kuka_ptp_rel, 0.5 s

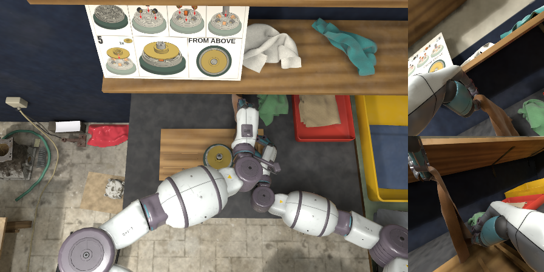R joints 83 9 -92 90 -21 -78 150, 781 246 64, 66 56 -50, 74 -60 29, 0, tips 21 52 154, 33 63 155, 7 63 154. L joints 130 62 -116 120 10 -65 99, 811 308 276, 59 12 -80, -78 -15 -60, 0, tips 21 -49 151, 29 -67 154, 6 -64 153. Torso joints 452. Base. Camera 458 383 1209, 25 5 -97, 19 -98 0

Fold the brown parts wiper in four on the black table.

R: PTP_REL {A1 3.90, A2 3.74, A3 -2.13, A4 4.67, A5 2.58, A6 0.60, A7 -6.99}
L: PTP_REL {A1 0.88, A2 0.17, A3 0.32, A4 1.14, A5 2.62, A6 -0.74, A7 -1.36}
